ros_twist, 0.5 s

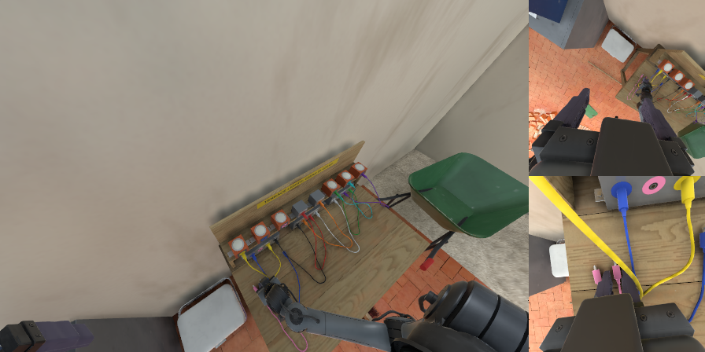R 306 -103 33, 39 1 -92, 4 -100 0, 20. L 321 210 653, 0 0 -100, 38 -92 0, 94. Base. Camera 221 -44 956, 50 -36 -79, -58 -81 0

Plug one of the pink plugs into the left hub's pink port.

right_twist: {linear: {x: 0.001, y: 0.000, z: -0.012}, angular: {x: 0.00, y: 0.00, z: 0.00}}
right_gripper: {position: 0.025}
left_twist: {linear: {x: 0.000, y: 0.000, z: 0.000}, angular: {x: 0.00, y: 0.00, z: 0.00}}
left_gripper: {position: 0.094}
cmd_vel: {linear: {x: 0.000, y: 0.000}, angular: {z: 0.000}}
